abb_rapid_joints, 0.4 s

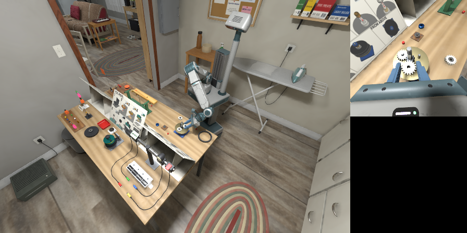R joints -19 50 47 100 94 -82 137, 525 324 906, 61 -41 -68, -56 -83 -1, 38. Torso joints 483. Base. Camera 1014 924 1811, -38 -58 -72, -84 55 -1
MoveAbsJ [-18.9,50.4,47.1,99.6,93.9,-82.2,137.4], vmax, fine, tool0;
g_MoveTo 38.3;
Set_torso [483.1];
Set_base [0.0,0.0,0.0];

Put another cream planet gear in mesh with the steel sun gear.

MoveAbsJ [-19.3,51.4,46.5,99.6,93.3,-81.9,138.2], vmax, fine, tool0;
g_MoveTo 28.3;
Set_base [0.1,0.0,0.0];
